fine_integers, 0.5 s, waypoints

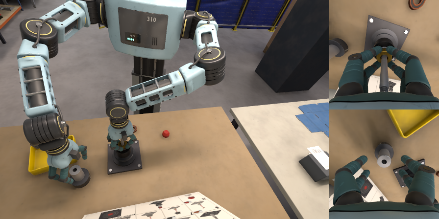R 605 -135 964, 0 1 -100, -100 9 0, 70, tips 19 -43 131, 19 43 131, -19 43 131, -19 -43 131. L 483 1 960, 0 0 -100, -59 81 0, 7, tips 19 12 130, 19 -12 130, -19 -12 130, -19 13 130. Base. Camera 814 144 1544, -69 0 -73, -12 99 11
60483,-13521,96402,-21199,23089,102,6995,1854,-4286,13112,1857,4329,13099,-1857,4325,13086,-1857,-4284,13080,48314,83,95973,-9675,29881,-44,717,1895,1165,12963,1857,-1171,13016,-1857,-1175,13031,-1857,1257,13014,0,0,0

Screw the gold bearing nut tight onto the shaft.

60435,-13514,96440,-21200,23090,87,6972,1841,-4316,13117,1857,4317,13104,-1857,4385,13084,-1857,-4254,13081,48255,138,96103,-10925,29458,-20,2299,1828,2281,13163,1857,-2172,13117,-1857,-2196,13133,-1857,2170,13117,7,0,1
